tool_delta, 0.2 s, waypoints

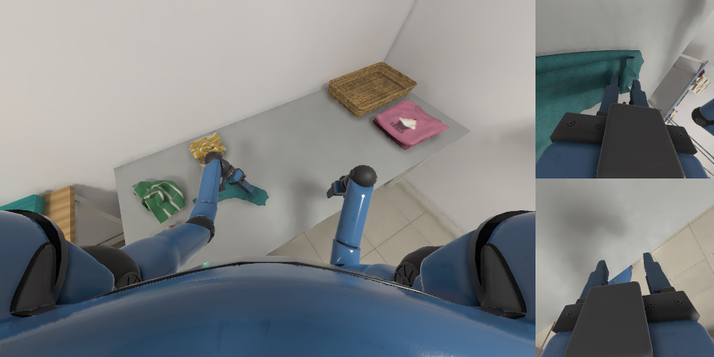R 302 707 327, 0 98 18, 100 0 0, 60. L -90 785 387, 64 71 -29, 65 -70 -29, 22. Base. Head 0 60. Camera 1626, 0 87 50, 100 0 0

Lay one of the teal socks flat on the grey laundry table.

R500500500 L502517489517501499516 B501500499
